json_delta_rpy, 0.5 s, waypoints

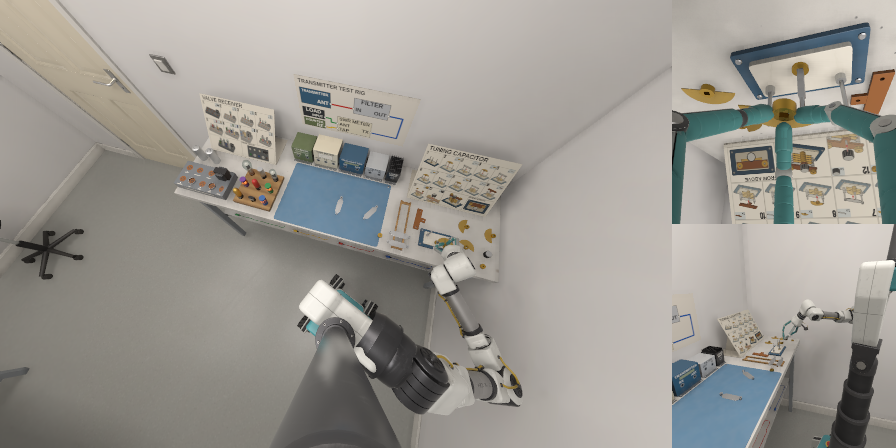R 554 -199 113, 59 7 -81, 30 91 30, 13, tips 0 -17 198, 13 10 199, -5 2 196. Base. Camera 22 25 1104, 29 23 -93, 61 -79 0

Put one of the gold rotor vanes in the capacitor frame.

{"arm": {"position": {"x": 32.9, "y": 25.8, "z": -0.5}, "rotation": {"roll": 0.5, "pitch": -2.1, "yaw": 14.8}, "grip": 0.00, "thumb": {"thumb_x": 0.0, "thumb_y": 6.4, "thumb_z": -1.9}, "index": {"index_x": -5.0, "index_y": -9.3, "index_z": -2.8}, "middle": {"middle_x": -0.4, "middle_y": 0.4, "middle_z": -0.2}}, "base": {"forward": 0.0, "left": -0.1, "turn_left": 0.0}}
